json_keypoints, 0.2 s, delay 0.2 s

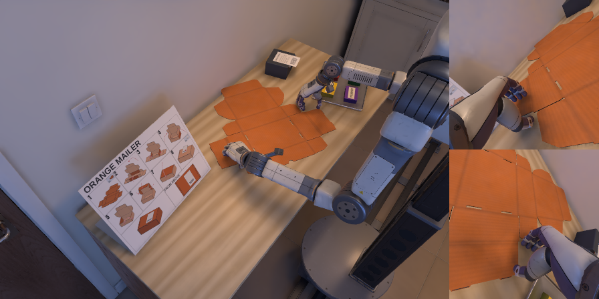R 459 -189 22, -23 -13 -97, 84 48 -26, 47, tips 15 16 124, 21 77 125, 4 78 125, -12 78 122, -27 81 109. L 529 242 23, 26 -10 -96, -89 37 -27, 47, tips 13 -16 124, 21 -77 125, 4 -78 125, -12 -78 122, -27 -80 109. Base. Camera 54 896 1103, 40 -48 -78, -77 -64 0
{"right": {"points": [485.7, -173.7, 138.0, 430.6, -204.9, 30.7, 486.8, -172.7, 13.4], "thumb": [15.1, 15.8, 124.3], "index": [20.8, 77.3, 125.1], "middle": [4.1, 78.2, 125.4], "ring": [-12.4, 78.4, 121.7], "little": [-27.3, 80.6, 109.0]}, "left": {"points": [498.4, 253.6, 138.9, 499.4, 254.4, 14.3, 558.9, 229.8, 32.6], "thumb": [13.1, -15.6, 124.2], "index": [21.0, -77.3, 125.2], "middle": [4.2, -77.7, 124.9], "ring": [-12.4, -78.3, 121.7], "little": [-27.5, -80.4, 109.2]}, "base": [0.0, 0.0, 0.000]}

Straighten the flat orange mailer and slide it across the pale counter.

{"right": {"points": [481.9, -165.8, 135.4, 426.3, -197.2, 28.4, 482.8, -164.7, 10.8], "thumb": [15.1, 15.1, 123.5], "index": [21.0, 78.2, 125.7], "ring": [-12.4, 78.2, 121.7]}, "left": {"points": [481.9, 245.5, 134.5, 483.3, 245.7, 10.1, 542.0, 221.5, 28.3], "thumb": [15.7, -16.6, 124.1], "index": [20.9, -77.5, 125.2], "middle": [4.2, -77.7, 124.8], "ring": [-12.5, -78.1, 121.7]}, "base": [0.0, -0.1, 0.000]}
